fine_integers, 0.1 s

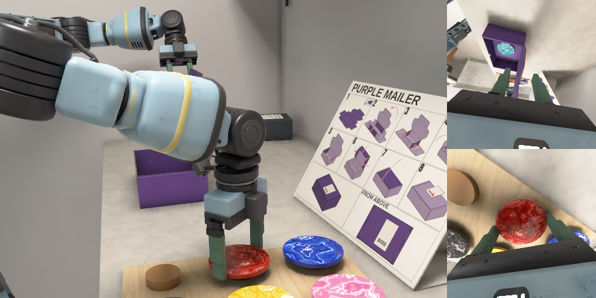R 478 -447 38, 0 0 -100, 82 57 0, 98. L 575 225 243, -8 -61 -79, 99 -13 0, 45. Base. Camera 242 -1061 397, 32 91 -26, 94 -34 -4
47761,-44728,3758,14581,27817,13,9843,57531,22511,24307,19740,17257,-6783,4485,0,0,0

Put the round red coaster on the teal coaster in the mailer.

47655,-43637,6358,14575,27808,21,9164,57532,22509,24315,19741,17256,-6782,4485,0,5,0
